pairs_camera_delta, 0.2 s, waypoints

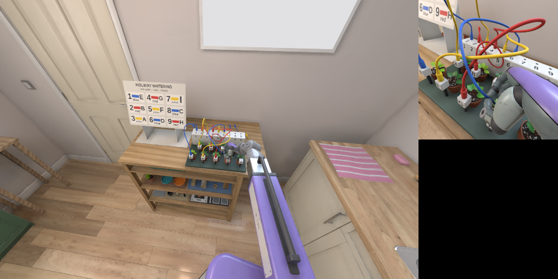R 92 99 901, -49 68 55, -11 -67 73, 0, tips 18 39 103, 19 54 103, 7 34 82, -8 30 74, -17 31 66. Base. Head 18 43. Camera 1686, 0 -74 -68

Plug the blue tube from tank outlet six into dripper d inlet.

position x=+13 y=-10 z=-10 thumb thumb_x=+1 thumb_y=+10 thumb_z=-6 index index_x=+3 index_y=-9 index_z=-7 middle middle_x=+0 middle_y=-2 middle_z=-4 ring ring_x=+0 ring_y=-1 ring_z=-3 little little_x=+1 little_y=-1 little_z=-4 | base forward=+0 left=+0 turn_left=+0.0
